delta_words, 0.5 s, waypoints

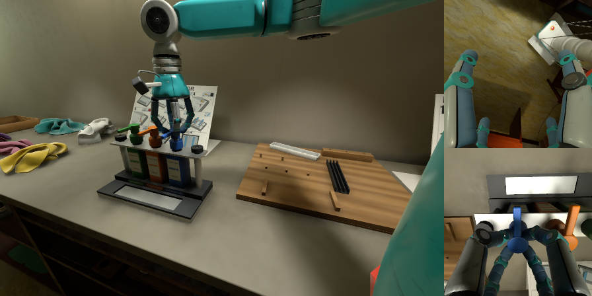R -115 127 411, 0 100 0, -41 0 91, 21, tips 0 -17 123, 17 0 123, 0 17 123, -17 0 123. L -403 -102 -118, 0 100 0, 70 0 71, 126, tips 0 73 123, 73 0 123, 0 -73 123, -73 0 123. Base. Head -46 23. Camera 1115, 0 39 92, 100 0 0

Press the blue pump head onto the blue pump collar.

R right 1 up 10 open 18t500491500i510500500m500510500r490500501 L right 0 B500500500 E501500
